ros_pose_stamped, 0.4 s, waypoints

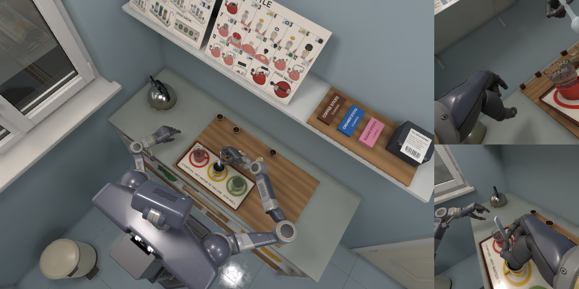R 465 42 1048, -50 56 -66, 73 68 2, 0, tips 18 36 106, 19 57 108, 6 45 63, -10 43 56, -22 42 51. L 455 342 952, 66 -24 -71, -66 24 -71, 32, tips 15 -14 125, 15 -79 126, 6 -44 74, -10 -40 66, -22 -39 60. Base. Camera -5 -210 2347, 37 22 -91, 60 -80 5
right_pose: {position: {x: 0.4647, y: 0.0425, z: 1.0485}, orientation: {x: -0.358, y: -0.838, z: -0.173, w: 0.373}}
right_gripper: {position: 0.0003}
right_thumb: {thumb_x: 0.0178, thumb_y: 0.0356, thumb_z: 0.1063}
right_index: {index_x: 0.0186, index_y: 0.0567, index_z: 0.1081}
right_middle: {middle_x: 0.0064, middle_y: 0.0451, middle_z: 0.0626}
right_ring: {ring_x: -0.0100, ring_y: 0.0428, ring_z: 0.0556}
right_little: {little_x: -0.0218, little_y: 0.0416, little_z: 0.0511}
left_pose: {position: {x: 0.4555, y: 0.3423, z: 0.9520}, orientation: {x: -0.530, y: 0.757, z: -0.313, w: 0.220}}
left_gripper: {position: 0.0324}
left_thumb: {thumb_x: 0.0152, thumb_y: -0.0141, thumb_z: 0.1247}
left_index: {index_x: 0.0151, index_y: -0.0791, index_z: 0.1257}
left_middle: {middle_x: 0.0064, middle_y: -0.0439, middle_z: 0.0738}
left_ring: {ring_x: -0.0100, ring_y: -0.0402, ring_z: 0.0659}
left_little: {little_x: -0.0216, little_y: -0.0388, little_z: 0.0596}
base: {forward: 0.0000, left: 0.0000, turn_left: 0.000}

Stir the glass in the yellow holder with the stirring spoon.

right_pose: {position: {x: 0.4647, y: 0.0425, z: 1.0035}, orientation: {x: -0.358, y: -0.838, z: -0.173, w: 0.373}}
right_gripper: {position: 0.0007}
right_thumb: {thumb_x: 0.0187, thumb_y: 0.0415, thumb_z: 0.1034}
right_index: {index_x: 0.0195, index_y: 0.0514, index_z: 0.1054}
right_middle: {middle_x: 0.0064, middle_y: 0.0438, middle_z: 0.0637}
right_ring: {ring_x: -0.0103, ring_y: 0.0425, ring_z: 0.0558}
right_little: {little_x: -0.0213, little_y: 0.0414, little_z: 0.0514}
left_pose: {position: {x: 0.4554, y: 0.3421, z: 0.9521}, orientation: {x: -0.530, y: 0.757, z: -0.313, w: 0.219}}
left_gripper: {position: 0.0328}
left_index: {index_x: 0.0153, index_y: -0.0797, index_z: 0.1257}
left_middle: {middle_x: 0.0065, middle_y: -0.0440, middle_z: 0.0735}
left_ring: {ring_x: -0.0100, ring_y: -0.0406, ring_z: 0.0654}
left_little: {little_x: -0.0208, little_y: -0.0387, little_z: 0.0588}
base: {forward: 0.0000, left: 0.0002, turn_left: 0.000}
